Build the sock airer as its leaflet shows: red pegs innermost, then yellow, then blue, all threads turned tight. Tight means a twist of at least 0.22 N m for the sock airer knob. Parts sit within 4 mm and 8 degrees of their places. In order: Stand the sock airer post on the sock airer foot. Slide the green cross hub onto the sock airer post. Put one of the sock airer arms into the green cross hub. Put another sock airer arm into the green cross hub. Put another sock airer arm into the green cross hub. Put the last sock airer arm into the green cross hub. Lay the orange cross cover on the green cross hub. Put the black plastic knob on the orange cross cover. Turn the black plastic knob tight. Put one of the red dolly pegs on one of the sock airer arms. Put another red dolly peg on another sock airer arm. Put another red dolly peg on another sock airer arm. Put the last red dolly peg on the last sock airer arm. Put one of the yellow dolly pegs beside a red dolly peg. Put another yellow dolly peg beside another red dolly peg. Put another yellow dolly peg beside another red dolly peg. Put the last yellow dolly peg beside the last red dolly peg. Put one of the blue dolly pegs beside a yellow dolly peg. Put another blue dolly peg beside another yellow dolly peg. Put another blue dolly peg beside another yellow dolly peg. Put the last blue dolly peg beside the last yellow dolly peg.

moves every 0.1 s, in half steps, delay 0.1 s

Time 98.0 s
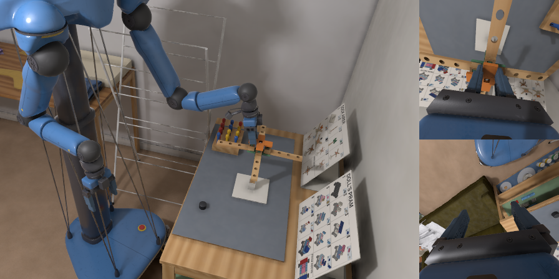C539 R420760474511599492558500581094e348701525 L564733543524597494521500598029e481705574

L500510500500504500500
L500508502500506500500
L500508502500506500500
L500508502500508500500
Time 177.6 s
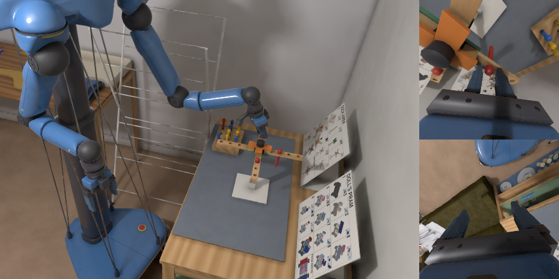C539 R420760474511599492558500581094e348701525 L577739563536593510470501595030e482706579

L500496500
L500478500
L498456504
L487446529502498498500
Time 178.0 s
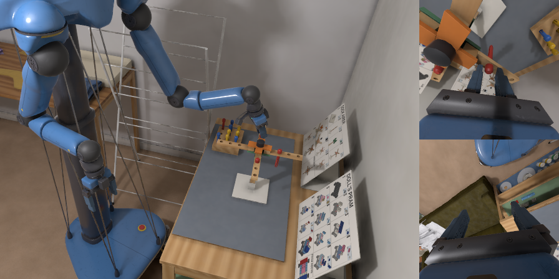C539 R420760474511599492558500581094e348701525 L577737563536593510470501595030e482705579

L474452557502494496500
L465478580502492496500
L462504594502492496503
L460524596502494496500
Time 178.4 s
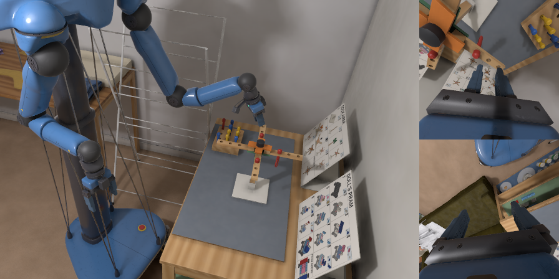C539 R420760474511599492558500581094e348701525 L573728571538592512468501595030e479707582

L460532592502492494500
L462536590504492494500
L462538590504492496500
L460538590502492496500
